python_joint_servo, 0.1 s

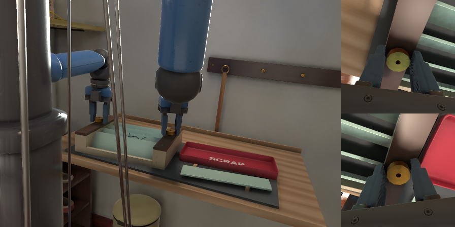R joints -10 2 94 0 -97 165, 446 -149 98, 0 0 -100, 43 -90 0, 38. L joints -12 6 90 0 -96 -165, 467 131 97, 0 0 -100, 4 -100 0, 39. Torso joints 817. Base. Camera -401 -285 390, 95 16 -26, 19 -98 9
right.servo_j([-0.181, 0.039, 1.649, 0.000, -1.687, 2.883])
right.gripper.move(0.038)
left.servo_j([-0.216, 0.109, 1.564, -0.001, -1.672, -2.885])
left.gripper.move(0.039)
torso.move(0.817)
base.move(0.000, 0.000, 0.000)

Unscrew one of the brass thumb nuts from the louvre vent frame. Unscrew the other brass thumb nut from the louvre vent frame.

right.servo_j([-0.181, 0.040, 1.648, 0.000, -1.685, 2.882])
right.gripper.move(0.000)
left.servo_j([-0.216, 0.109, 1.563, -0.001, -1.671, -2.884])
left.gripper.move(0.000)
